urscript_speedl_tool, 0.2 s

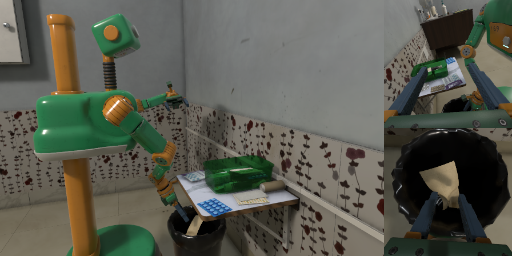R -48 583 999, 49 87 11, 23 -1 -97, 40. L -69 117 1152, 20 18 -96, -97 15 -18, 80. Camera 858, -1 19 98, 100 3 0

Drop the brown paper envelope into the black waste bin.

speedl(in_tool([0.006, 0.001, -0.005, 0.00, 0.00, 0.00]), a=5) # right
rq_move(90) # right
speedl(in_tool([0.000, 0.000, 0.000, 0.00, 0.00, 0.00]), a=5) # left
rq_move(0) # left
